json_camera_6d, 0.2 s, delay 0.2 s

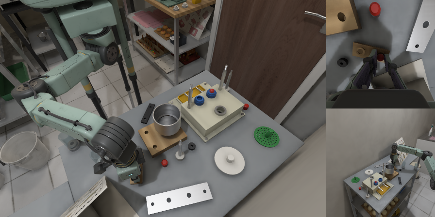R -91 213 569, 6 61 79, 32 74 -60, 18. Base. Camera 609, -6 -62 -78
{"arm": {"position": [-0.091, 0.213, 0.569], "rotation": [0.946, -0.286, 0.153, 0.319, 0.735, -0.598], "gripper": 0.018}, "base": [0.000, 0.000, 0.000]}

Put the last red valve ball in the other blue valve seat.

{"arm": {"position": [-0.092, 0.203, 0.558], "rotation": [0.946, -0.286, 0.153, 0.319, 0.735, -0.598], "gripper": 0.000}, "base": [0.000, 0.000, 0.000]}
